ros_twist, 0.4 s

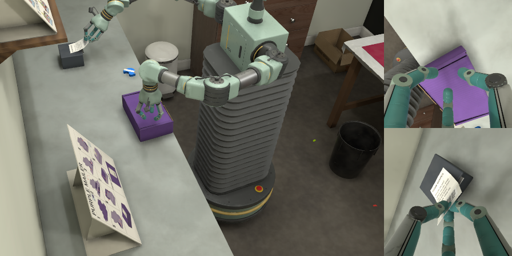R 653 -537 984, 67 -6 -74, -74 6 -67, 0, tips 0 -7 147, 6 5 146, -5 5 147. L 553 118 1002, 0 0 -100, 100 1 0, 38, tips 0 27 146, 23 -14 146, -23 -13 146. Base. Camera 994 1342 2269, -32 -62 -72, -91 41 6

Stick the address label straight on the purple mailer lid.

right_twist: {linear: {x: -0.102, y: 0.118, z: 0.094}, angular: {x: 0.00, y: 0.00, z: 0.02}}
right_gripper: {position: 0.000}
right_thumb: {thumb_x: 0.000, thumb_y: 0.000, thumb_z: 0.000}
right_index: {index_x: 0.000, index_y: 0.000, index_z: 0.000}
right_middle: {middle_x: 0.000, middle_y: 0.000, middle_z: 0.000}
left_twist: {linear: {x: -0.001, y: 0.000, z: 0.001}, angular: {x: 0.00, y: 0.00, z: 0.00}}
left_gripper: {position: 0.038}
left_thumb: {thumb_x: 0.000, thumb_y: 0.000, thumb_z: 0.000}
left_index: {index_x: 0.000, index_y: 0.000, index_z: 0.000}
left_middle: {middle_x: 0.000, middle_y: 0.000, middle_z: 0.000}
cmd_vel: {linear: {x: 0.000, y: 0.000}, angular: {z: 0.000}}
